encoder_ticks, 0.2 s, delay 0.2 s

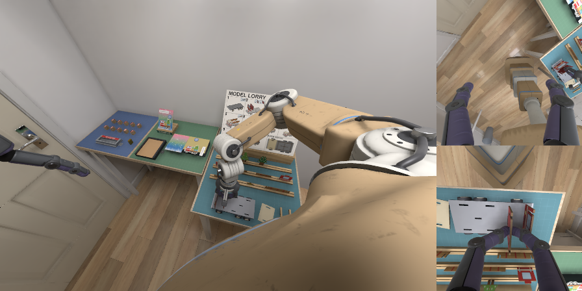R joints 70 34 -109 114 -68 -28 127, 270 -226 942, 2 2 -100, 76 65 3, 0, tips 0 -6 146, 0 8 146. L joints 131 15 -106 94 -84 39 -105, 376 162 1306, 0 0 -100, 0 -100 0, 126, tips 0 75 146, 0 -74 147. Torso joints 700. Base. Head -36 48. Camera 80 -47 1567, 54 -39 -75, -59 -81 0
2849,2432,813,3344,1278,1731,3493,0,0,-6,146,0,8,146,3541,2224,839,3116,1096,2491,852,126,0,75,146,0,-74,147,700,0,0,2048,1639,2594

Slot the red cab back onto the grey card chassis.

2845,2435,809,3350,1289,1721,3496,0,0,7,139,0,-12,136,3541,2224,839,3116,1096,2491,852,126,0,75,146,0,-74,147,700,0,0,2048,1640,2594
